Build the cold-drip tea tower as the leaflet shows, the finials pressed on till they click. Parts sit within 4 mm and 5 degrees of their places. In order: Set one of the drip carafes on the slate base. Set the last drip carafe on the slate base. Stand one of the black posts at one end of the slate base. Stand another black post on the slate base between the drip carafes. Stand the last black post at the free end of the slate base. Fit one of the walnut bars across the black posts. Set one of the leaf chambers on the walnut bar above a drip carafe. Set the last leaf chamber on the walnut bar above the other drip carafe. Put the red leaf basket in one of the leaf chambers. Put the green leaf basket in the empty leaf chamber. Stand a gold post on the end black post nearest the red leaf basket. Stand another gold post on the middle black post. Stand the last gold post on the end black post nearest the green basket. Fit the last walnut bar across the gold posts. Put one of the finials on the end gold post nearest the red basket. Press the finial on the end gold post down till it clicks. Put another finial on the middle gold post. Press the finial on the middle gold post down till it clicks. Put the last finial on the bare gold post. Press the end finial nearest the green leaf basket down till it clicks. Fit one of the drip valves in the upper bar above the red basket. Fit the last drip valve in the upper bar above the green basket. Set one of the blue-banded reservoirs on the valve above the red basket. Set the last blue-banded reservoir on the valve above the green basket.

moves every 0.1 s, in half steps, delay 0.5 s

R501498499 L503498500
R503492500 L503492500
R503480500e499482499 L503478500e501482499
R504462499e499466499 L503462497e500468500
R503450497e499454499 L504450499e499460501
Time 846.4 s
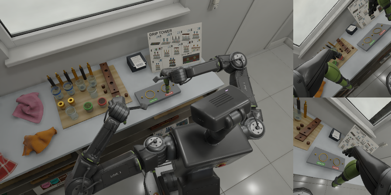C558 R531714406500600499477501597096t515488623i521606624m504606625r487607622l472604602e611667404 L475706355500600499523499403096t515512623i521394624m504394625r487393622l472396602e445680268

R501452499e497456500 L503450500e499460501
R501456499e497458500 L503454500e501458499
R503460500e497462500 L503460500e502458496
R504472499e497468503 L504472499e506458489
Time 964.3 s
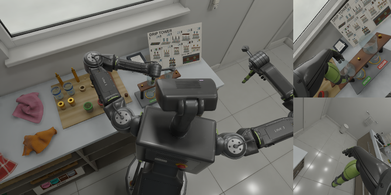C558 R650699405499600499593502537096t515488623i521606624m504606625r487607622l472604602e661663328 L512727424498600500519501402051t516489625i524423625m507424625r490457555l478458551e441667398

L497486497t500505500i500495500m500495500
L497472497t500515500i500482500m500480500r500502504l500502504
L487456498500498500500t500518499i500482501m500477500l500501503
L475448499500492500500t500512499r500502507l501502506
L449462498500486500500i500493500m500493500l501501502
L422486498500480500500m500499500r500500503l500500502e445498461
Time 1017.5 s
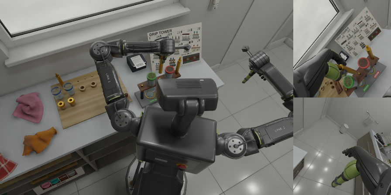C558 R650699405499600499593502537096t515488623i521606624m504606625r487607622l472604602e661663328 L526694432497600502511502401014t515470624i524444625m506440626r490457556l478458551e453651399

hold
L494498500
L493498498
hold
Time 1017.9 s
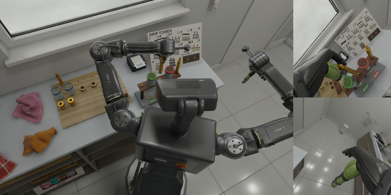C558 R650699405499600499593502537096t515488623i521606624m504606625r487607622l472604602e661663328 L526694432498600502511503401014t515470624i524444625m506440626r490457556l478458551e453652400

hold
hold
L499518499
L501538499
L503544497
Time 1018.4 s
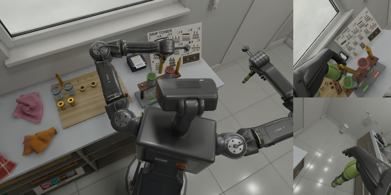C558 R650699405499600499593502537096t515488623i521606624m504606625r487607622l472604602e661663328 L526694432498600502511503401014t515470624i524444625m506440626r490457556l478458551e452652400

L502540496
L500534497
L497530497e503508503
L497516497
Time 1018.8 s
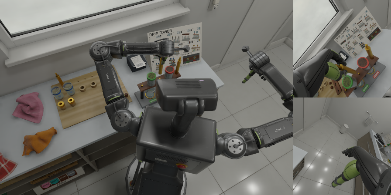C558 R650699405499600499593502537096t515488623i521606624m504606625r487607622l472604602e661663328 L526697432498600502511502401014t515470624i524444625m506440626r490457556l478458551e452653400

hold
hold
L499496499
hold
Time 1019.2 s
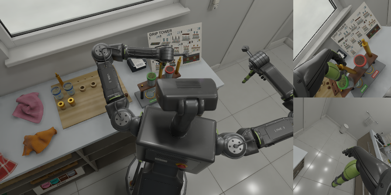C558 R650699405499600499593502537096t515488623i521606624m504606625r487607622l472604602e661663328 L527706432498600502511503401014t515470624i524444625m506440626r490457556l478458551e453657402

hold
hold
L496498498
L496500498
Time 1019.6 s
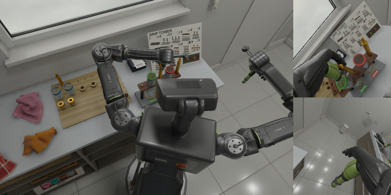C558 R650699405499600499593502537096t515488623i521606624m504606625r487607622l472604602e661663328 L527708432498600502511503401014t515470624i524444625m506440626r490457556l478458551e453657402

L496504498
L497506500
L499506499
L499506499
L497508497
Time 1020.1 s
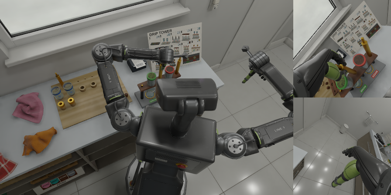C558 R650699405499600499593502537096t515488623i521606624m504606625r487607622l472604602e661663328 L527708432498600502511503401014t515470624i524444625m506440626r490457556l478458551e453657402

L497508497
L497508497
L499508499
L499506499
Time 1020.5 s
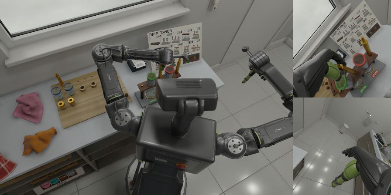C558 R650699405499600499593502537096t515488623i521606624m504606625r487607622l472604602e661663328 L527709432498600502511502401014t515470624i524444625m506440626r490457556l478458551e453658402

hold
hold
L496500498t501493498i499503499m500505498
Lt500499500i500500501m500501500
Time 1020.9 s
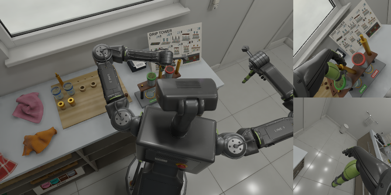C558 R650699405499600499593502537096t515488623i521606624m504606625r487607622l472604602e661663328 L527711432498600502511503401014t515470624i524444625m506440626r490457556l478458551e453659402

L496498498t500502500i500498500m500498500
L497494497t500504500i500496500m500495500
L499484499t500510499i500486499m500488499r500501502l500501501
L496472498t500521499i500474499m500477499r500502506l501503503
L489450500t500515500i500478500m500481500r500501504l501502506
L477436499500496500500m500489500r500503504l501501504
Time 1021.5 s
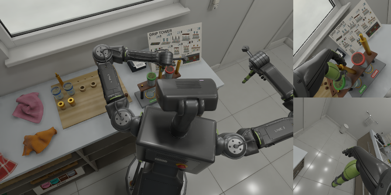C558 R650699405499600499593502537096t515488623i521606624m504606625r487607622l472604602e661663328 L527712432498600502511503401015t515472625i524443626m506440626r490457556l478458551e453660402

L450442499500492500500r500501505l500500502
L423460503500488500500l500500502e443488468
L396488506500484500500t500499500e425506460
L379514505500482500500r500500502e413524453
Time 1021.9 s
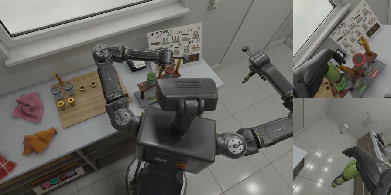C558 R650699405499600499593502537096t515488623i521606624m504606625r487607622l472604602e661663328 L527709432498600502511502401038t515481624i524430625m506427625r490458558l478459552e453659402

L371526505500480500500r500500501l500500502
L370528506499478501500
L372530506499478501500
L372528506500480500500
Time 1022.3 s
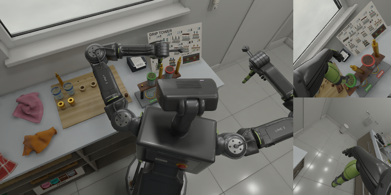C558 R650699405498600499593502537096t515488623i521606624m504606625r487607622l472604602e661663328 L517698432498600502516503401059t515490624i524417625m506416625r490460564l478460556e445655397

L372528506500480500500l501501501
L372528506499480501500
L372530506499480501500
L371528505500478500500
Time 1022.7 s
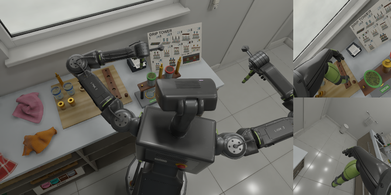C558 R650699405499600499593502537096t515488623i521606624m504606625r487607622l472604602e661663328 L487704434498600501533502406058t515490624i524417625m506416625r490460566l478460559e421664382

L374528505500478500500
L372528506501480501500
L372528506501480501500
L374526505501478501500
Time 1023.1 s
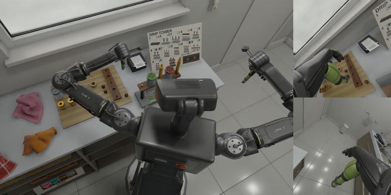C558 R650699405499600499593502537096t515488623i521606624m504606625r487607622l472604602e661663328 L463709436498600500545501410058t515490624i524417625m506416625r490460566l479461560e412671370

L374528505500478500500
L372528506500480500500
L374528508501480501500
L375528506501478501500
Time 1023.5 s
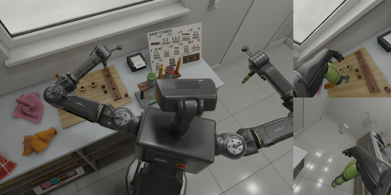C558 R649699405499600499593502537096t515488623i521606624m504606625r487607622l472604602e661663328 L432717438498600499559500420058t515490624i524417625m506416625r490460566l479461560e404678353

L374528505500478503500
L375526506500480503500
L379526508500480500500
L386524507501482501500
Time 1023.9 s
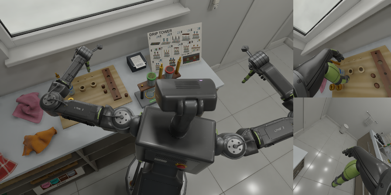C558 R649699405499600499593502537096t515488623i521606624m504606625r487607622l472604602e661663328 L407723440499600498570499428058t515490624i524417625m506416625r490460566l479461560e403679348

L405520506501484501500
Re499500499 L428514504501488501500e516492547
L462506503501492501500
hold
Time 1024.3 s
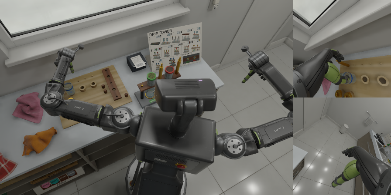C558 R649699405499600499593501537096t515488623i521606624m504606625r487607622l472604602e661663328 L380730441499600497580499440058t515490624i524417625m506416625r490460566l479461560e403679350

hold
hold
L501496499
hold
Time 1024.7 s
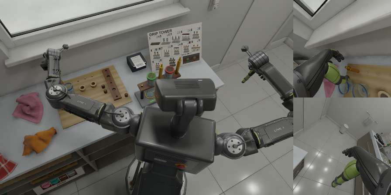C558 R649699405499600499593501537096t515488623i521606624m504606625r487607622l472604602e661663328 L357735443499600496587499451058t515490624i524417625m506416625r490460566l479461560e407678360

L501510499t500495500i500505500m500505500
L503532497503500500500
L503550497504500502500t500495500i500505500m500505500
L502556496t500496500i500505500m500505500
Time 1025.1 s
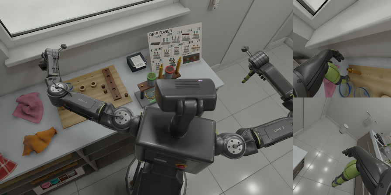C558 R649699405499600499593502537096t515488623i521606624m504606625r487607622l472604602e661663328 L356735443499600497587500451058t515490624i524417625m506416625r490460566l479461560e407678361

L503550497t500496500i500505500m500505500
L503540497t500496500i500505500m500505500
L503526497t500496500i500505500m500505500
L500512497t500496500i500505500m500505500
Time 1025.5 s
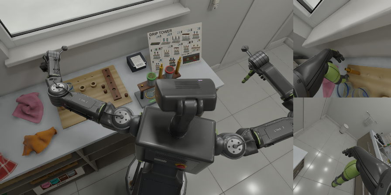C558 R649699405499600499593501537096t515488623i521606624m504606625r487607622l472604602e661663328 L357740443499600498587500451050t515486624i524421625m506421625r490460566l479461560e407678361

L501502499t500496500i500505500m500505500
L503498497t500496500i500505500m500505500
Lt500496500i500505500m500505500
Lt500496500i500505500m500505500
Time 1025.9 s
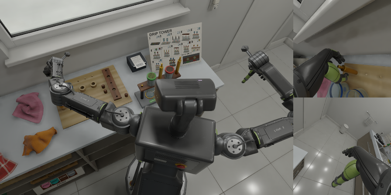C558 R649699405499600499593501537096t515488623i521606624m504606625r487607622l472604602e661663328 L357751443498600498587500451040t515481624i524427625m506426625r490460566l479461560e408680363

Lt500496500i500505500m500505500
Lt500495500i500505500m500505500
Lt500495500i500505500m500505500
Lt500495500i500505500m500505500
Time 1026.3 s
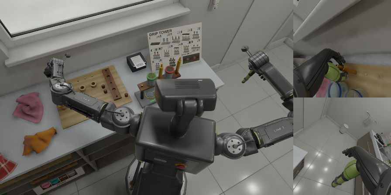C558 R649699405499600499593501537096t515488623i521606624m504606625r487607622l472604602e661663328 L357752443498600498587501451029t515477624i524433625m506433625r490460566l479461560e408681364

Lt500500499i500501500m500506500
Lt500495499i499502499m500502499
Lt501488497i499504498m500503498r500499498l500499498
Lt501483496i499506498m499504497r500500497l501500497
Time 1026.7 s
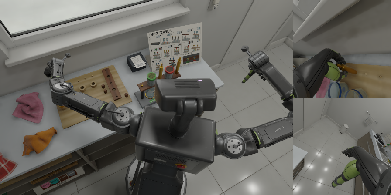C558 R649699405499600499593501537096t515488623i521606624m504606625r487607622l472604602e661663328 L357752443498600498587501451019t515472624i524439626m506439625r490460566l479461560e408681363

Lt501487497m499504498l501500497
Lm500506497r500500497l501500497
Li498508498r500500497
Lt501488497l500500498
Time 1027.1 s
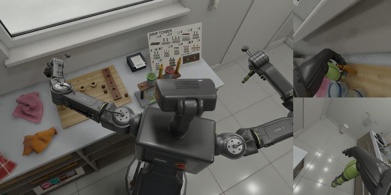C558 R649699405499600499593501537096t515488623i521606624m504606625r487607622l472604602e661663328 L357752443498600498587501451017t515473625i524441625m506441626r490460566l479461560e408681363

Lr500500497l500500498
Lt501487496l500500498
Lt501486496r500499497l500499498
L504496496m499506497l500499498
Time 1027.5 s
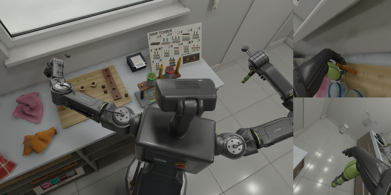C558 R649699405499600499593501537096t515488623i521606624m504606625r487607622l472604602e661663328 L357752443498600498587501451015t515470624i524441626m506441625r490460562l479461556e408681363

Li498508497
Lt502485496r500499499l500499499
Ll500499499
hold
L503494497t502484495i499509497m500507497r499499499l500499499
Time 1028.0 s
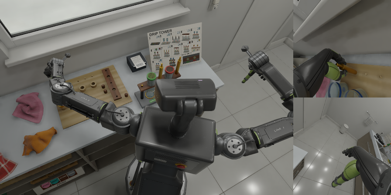C558 R649699405499600499593501537096t515488623i521606624m504606625r487607622l472604602e661663328 L357752443498600498587501451015t515470624i524441626m507441625r490460558l479460553e408681363

L503482497
L507466496500502500500r499499499
L520442495500504500500r500498499
L534418493500506500500
